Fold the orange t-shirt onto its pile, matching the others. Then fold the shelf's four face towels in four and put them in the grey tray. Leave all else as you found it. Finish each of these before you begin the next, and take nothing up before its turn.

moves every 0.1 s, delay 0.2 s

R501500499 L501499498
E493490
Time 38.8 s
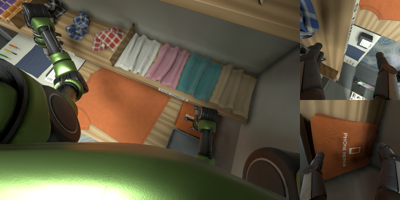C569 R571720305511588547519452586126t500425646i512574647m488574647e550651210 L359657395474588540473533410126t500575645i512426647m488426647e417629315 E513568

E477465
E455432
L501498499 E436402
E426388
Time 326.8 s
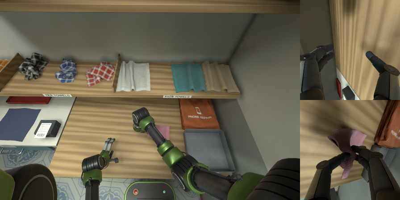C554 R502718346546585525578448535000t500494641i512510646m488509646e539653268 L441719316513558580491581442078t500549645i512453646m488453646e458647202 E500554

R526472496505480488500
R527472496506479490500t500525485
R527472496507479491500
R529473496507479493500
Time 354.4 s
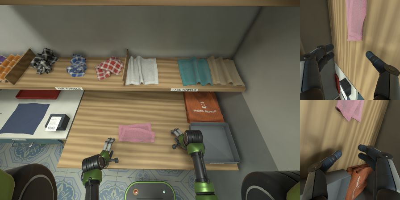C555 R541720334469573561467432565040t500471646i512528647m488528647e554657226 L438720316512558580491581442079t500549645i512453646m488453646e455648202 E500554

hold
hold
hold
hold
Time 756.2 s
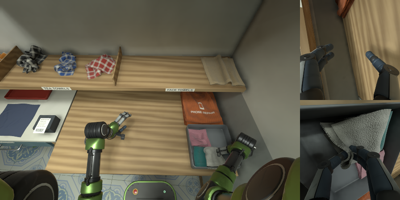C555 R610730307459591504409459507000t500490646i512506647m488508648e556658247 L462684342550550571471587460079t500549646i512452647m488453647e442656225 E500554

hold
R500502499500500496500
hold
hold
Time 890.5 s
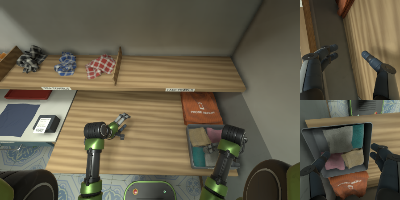C555 R592695302484599500401484502108t500437646i512562647m488562647e544656228 L461684342550549571472587459065t500542645i512460647m488460646e443656225 E500554

R480491500501502507500 L495497490t500527500i500473500m500477501
R476490500501502508500m500502500 L494496488
R473490500501503509500 L493495487m500489499
R472490500500503509500 L492495487499500501500
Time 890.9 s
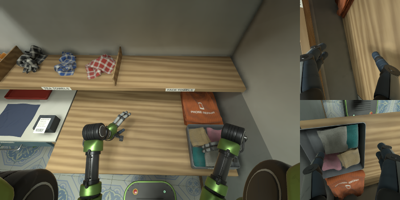C555 R586693303478597501403478504126t500425646i512574646m488574646e545656228 L460684339550550571471587459125t500573646i512428647m488432647e443655222 E500554

R472491500500503509500 L492495487
R472491500500503510500 L492495487m500498500
R472492500501503510500 L493495487
R472493500501503510500 L493495486
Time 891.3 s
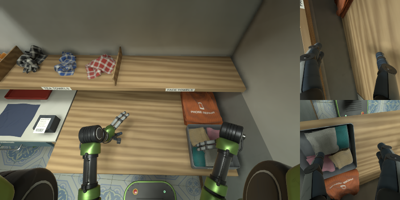C555 R577690303468595502405468507126t500425646i512574647m488574646e545656228 L457682336549551571471586458126t500575646i512426647m488426646e445655219 E500554

R471494500501503510500 L492495486499500501500
R471494500501503510500 L492496486
R471494500501503510500 L492495487499500501500
R471495500501503510500 L492496486
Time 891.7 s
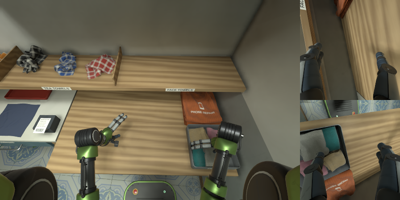C555 R568688304459591504410458509126t500425646i512574647m488574646e546656226 L455681331549552570470586458126t500575646i512426647m488426647e446654216 E500554

R471495500501503510500 L492496486499500501500
R471496500501503510500 L492495486
R474497500501502509500 L493496488
R477498500501502508500 L494496489499500500500
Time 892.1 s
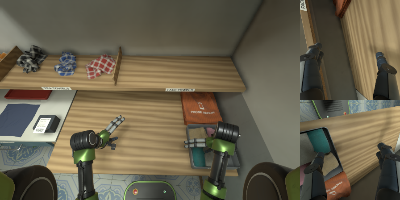C555 R559686304449586507415449512126t500425646i512574647m488574646e546656224 L452680327548553570469585457126t500575646i512426647m488426647e448653213 E500554

R482498499501502506500 L495497492
R486499499 L496497494
R491499499501501503500 L498499496
hold
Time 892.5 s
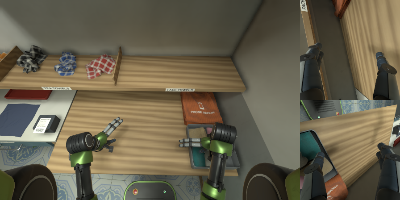C555 R552686304444582509419443513126t500425646i512574647m488574646e546655222 L451679325548553569469585456126t500575646i512426647m488426647e450652212 E500554

R499499500500500501500
R500500500
hold
hold
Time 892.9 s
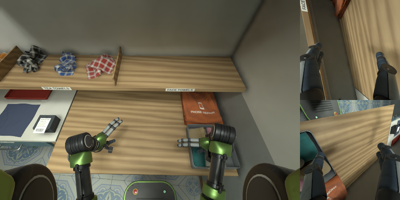C555 R551685304442581509420442513126t500425646i512574647m488574646e546655222 L451678324548553569469585456126t500575646i512426647m488426647e450652212 E500554

hold
hold
hold
hold
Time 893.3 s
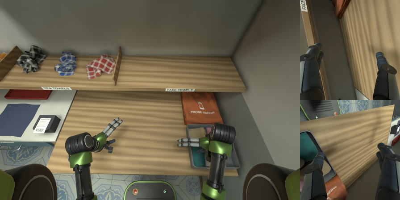C555 R551686304442581509420442513126t500425646i512574647m488574646e546655222 L451679324548553569469584456126t500575646i512426647m488426647e450652212 E500554

hold
hold
hold
hold
